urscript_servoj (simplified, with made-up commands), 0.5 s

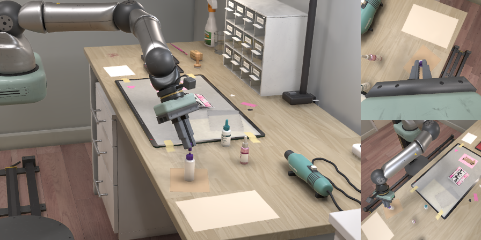R joints 14 86 -83 83 -75 -60 -42, 456 -582 99, 25 -43 -87, -87 -49 -1, 7. Torso joints 516. Camera 18 -1928 742, 27 89 -38, 96 -28 2
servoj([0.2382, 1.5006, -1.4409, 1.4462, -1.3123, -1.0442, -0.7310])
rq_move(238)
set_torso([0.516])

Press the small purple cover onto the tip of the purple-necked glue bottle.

servoj([0.2388, 1.5071, -1.4336, 1.4447, -1.3062, -1.0362, -0.7330])
rq_move(255)
